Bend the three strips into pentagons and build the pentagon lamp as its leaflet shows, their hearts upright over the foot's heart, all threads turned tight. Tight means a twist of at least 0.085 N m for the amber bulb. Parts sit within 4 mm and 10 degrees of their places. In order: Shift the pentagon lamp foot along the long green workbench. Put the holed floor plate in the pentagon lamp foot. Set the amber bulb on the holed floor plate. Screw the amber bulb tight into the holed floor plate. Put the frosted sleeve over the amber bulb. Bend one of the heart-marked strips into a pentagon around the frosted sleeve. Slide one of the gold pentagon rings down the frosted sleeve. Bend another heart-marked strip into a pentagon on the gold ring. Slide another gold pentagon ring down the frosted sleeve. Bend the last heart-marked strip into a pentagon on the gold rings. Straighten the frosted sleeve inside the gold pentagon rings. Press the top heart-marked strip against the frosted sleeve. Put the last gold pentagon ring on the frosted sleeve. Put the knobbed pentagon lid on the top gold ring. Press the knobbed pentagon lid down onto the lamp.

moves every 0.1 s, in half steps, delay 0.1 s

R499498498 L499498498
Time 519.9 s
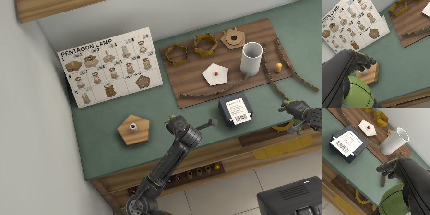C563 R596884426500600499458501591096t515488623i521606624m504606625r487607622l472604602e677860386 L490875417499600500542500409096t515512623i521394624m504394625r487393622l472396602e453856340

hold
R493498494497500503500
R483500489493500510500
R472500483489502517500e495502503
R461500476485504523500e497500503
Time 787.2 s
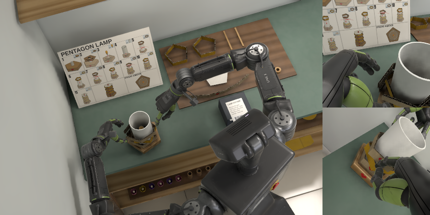C563 R475910454500600500412500453000t533578595i529610621m506540564r490537559l478537555e568852483 L426902433555582518531500405063t514492624i524414625m506414625r490460566l479461560e424868327

R493498494 L510502503499488502500
R486498492 L515506505499478502500
R490498493 L514514502500484500500
L506526500
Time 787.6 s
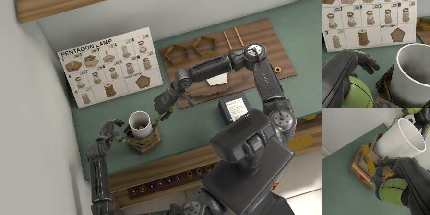C563 R472910452500600500412500453000t533578595i529610621m506540564r490537559l478537555e566852482 L428904434552582523541500409067t515494624i524413625m507413625r490460566l479461560e424868325

L502530499
L502524501t500498500i500501500
R498498499 L504514499t500493500i500503500m500503500r500500499l500500499
R495498496 L506502500t500495500i500505500m500505500r500499500l501500500
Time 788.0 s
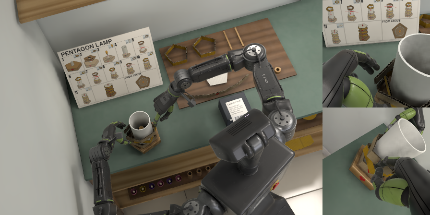C563 R472910452500600500412500453000t533578595i529610621m506540564r490537559l478537555e565852482 L428910435552582523541500409064t515492624i524413625m506413625r490460566l479461559e425870325

R495498496 L506498500500498500500t500495500i500503500m500503500l500500499
L506496502t500497500i500505500m500504500r500500501l500500501
L506496502t500497500i500502500m500501500
R502498501 L506498502t500492500i499504500m500504500r500500498l500500498
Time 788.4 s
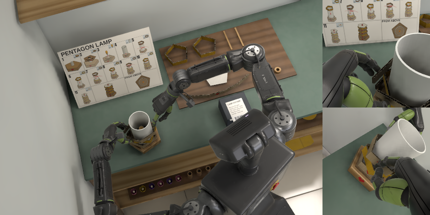C563 R471910452500600500412500453000t533578595i529610621m506540564r490537559l478537555e564852482 L429910435552582524542500409054t515487624i524419625m506418625r490460566l479461560e425870325

L506498502500498500500t499500500i500501500m500501500r500500499l501500500
L506498500t500495500i500504500m500504500l500500499
L506498500t500498500i500504500m500505500r500500501l500500501
R500498500 L506498500500498500500t500496500i500505500m500505500
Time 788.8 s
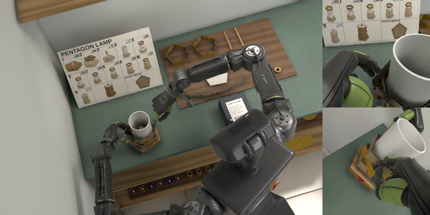C563 R471910452500600500412500453000t533578595i529610621m506540564r490537559l478537555e564852482 L429910435552582524542500409046t515482624i524422625m506422625r490460565l479461559e425870325

L508498502t500497500i500505500m500505500
L506498502500498500500t500496500i500505500m500505500
L508498500500498500500i500505500m500505500e498492501
L506496500t500496500i500504500m500504500
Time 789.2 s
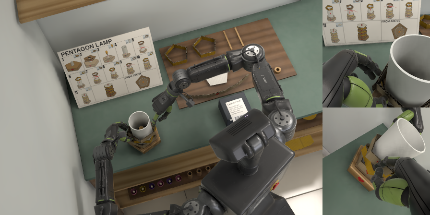C563 R471910452500600500412500453000t533578595i529609621m506540564r490537559l478537555e564852482 L431910436552582525544500410036t515479624i524428625m506428625r490460566l478461559e425870325

L504496501500498500500i500502500
R502498501 L502498499t500496499i500502499m500502499r500500499l500500499
R506498502 L497498497t500498500i500500499m500500499
R513500500499500504500 L489498495t500502500i500498500m500498500r500501500l501500500
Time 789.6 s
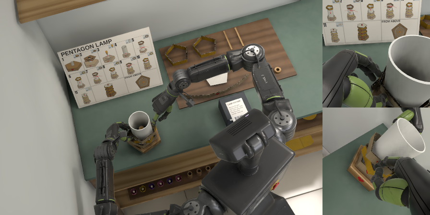C563 R471910453500600500412500453000t533578595i529610621m506540564r490537559l478537555e565852482 L430910436552582525545499410029t515475624i524431625m506431625r490460565l478461559e425869325

R526508489494500513500 L481498492t500505501i500495501m500496501r500500501
R535518479487500523500 L478502491t500508500i500493501m500494501
R529538486486500527500 L483522495i500495500m500495500l500500501
R518554497486500527500 L492544500499498502500
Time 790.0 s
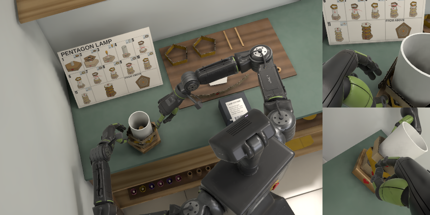C563 R476915450486599493413484453000t533578595i529610621m506540564r490537559l478537555e576859482 L426912434552582525544499410042t515482624i524424625m506425625r490460566l479461559e425870325

R504564499487500521500 L499554502
R494562498492500514500e506550487 L508550502
R485542494e488530492 L515532505
R483518493499500504500e480514496 L517512505502500501500t500499500
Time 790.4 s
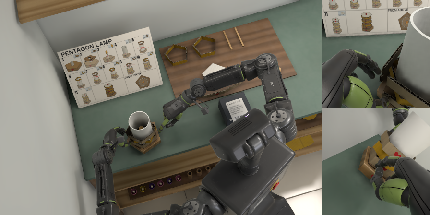C563 R474928449474596486416471455000t533578595i529610621m506540564r490537559l478537555e578869480 L427922436551582525545500411045t515483624i524424625m506424625r490460566l479461560e427875326

R487506494e484506497 L516502503t500494500i500502500m500502500r500500499l500500499
R493500496e488502499 L513498500t500495500i500504500m500505500r499500500
R497498497e492500500 L508498500500502500500t500499500i500500501m500501500
R499498498e496502499 L508498500t500495500i500503500m500503500r500500499
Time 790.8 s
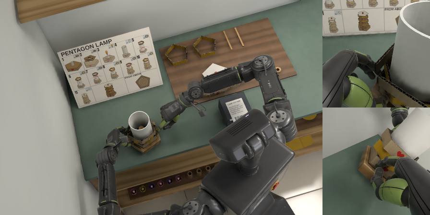C563 R472928448474595486416470455000t533578595i529610621m506540564r490537559l478537555e576870480 L429923436551582525544500410038t515479624i524425626m506426625r489460566l478461559e427875326

Re496502499 L508498500t500497500i500505500m500504500r501500500l500500501
R501498498 L508498500500502500500i500503499m500503499
R501498498 L506498500i500503500m500502500
Lt500499500i500501500
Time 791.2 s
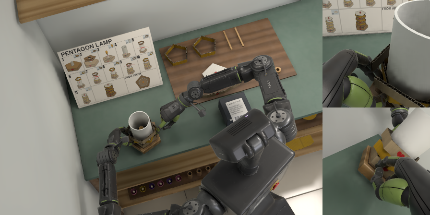C563 R472928448474595486416470455000t533578595i529610621m506540564r490537559l478537555e576870480 L431923436551582525544500410032t515476624i524429625m506430625r490460566l478461560e427875326

R506498500 L497496497t499500500i500499500m500499500
R516496503 L489496495t500503500i500497500m500497500
R535492508 L481498492t500505500i500496500m500496500
R550488513 L476498491
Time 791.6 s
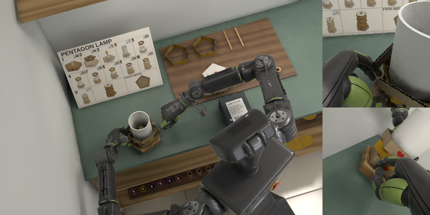C563 R475928449474595486416470455000t533578595i529610621m506540564r490537559l478537555e579869480 L428923435551582525544500410036t515478624i524427625m506427625r490460566l478461560e427875326

R537490509 L485498494
hold
L500498500
hold
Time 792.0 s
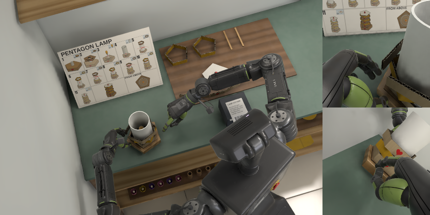C563 R480927451474595486416470455000t533578595i529610621m506540564r490537559l478537555e584869480 L426923435551582525544500410040t515480624i524426625m506426625r490460566l478461560e427875326

hold
hold
R525474478 L474488490
R549452460 L451480483
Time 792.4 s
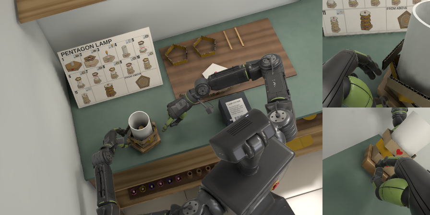C563 R482925449474595486416470455000t533578595i529610621m506540564r490537559l478537555e586867480 L424922434551582525543500410040t515480624i524426625m506426625r490460566l478461560e427875326

R562462466 L464482487
R562488487 L489492495
R528516527
R486534561
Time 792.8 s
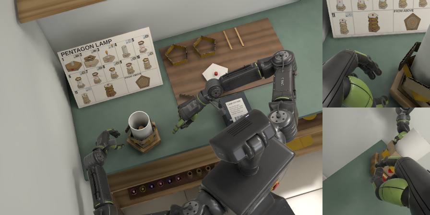C563 R492921447473595486416470455000t533578595i529610621m506540564r490537559l478537555e596864479 L419920432551582525543500410040t515480624i524426625m506426625r490460566l478461560e426874326

R458534573
R450518564e451520502
R468504537
hold
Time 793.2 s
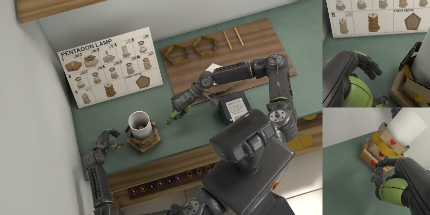C563 R483927461474595485416470455000t533578595i529610621m506540564r490537559l478537555e588868480 L418920433552582525543500410040t515480624i524426625m506426625r490460566l478461560e427874326

R502498499
hold
hold
Rt500493508i499500501m500499504
